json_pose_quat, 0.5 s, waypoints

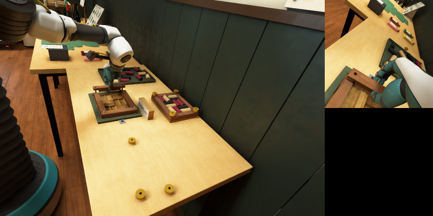R 357 -470 54, 0 3 -100, 66 75 3, 18, tips 15 30 124, 24 62 126, 6 63 125, -10 42 56, -22 42 51. Base. Camera -246 -916 430, 81 24 -53, 37 -92 15
{"arm": {"position": [0.357, -0.470, 0.054], "rotation": [0.004, -0.355, -0.935, -0.017], "gripper": 0.018, "thumb": [0.015, 0.030, 0.124], "index": [0.024, 0.062, 0.126], "middle": [0.006, 0.063, 0.125], "ring": [-0.010, 0.042, 0.056], "little": [-0.022, 0.042, 0.051]}, "base": [0.000, 0.000, 0.000]}

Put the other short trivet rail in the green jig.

{"arm": {"position": [0.357, -0.468, 0.050], "rotation": [0.004, -0.359, -0.933, -0.018], "gripper": 0.003, "thumb": [0.016, 0.042, 0.121], "index": [0.023, 0.055, 0.124], "middle": [0.006, 0.058, 0.123], "ring": [-0.010, 0.043, 0.056], "little": [-0.021, 0.041, 0.051]}}
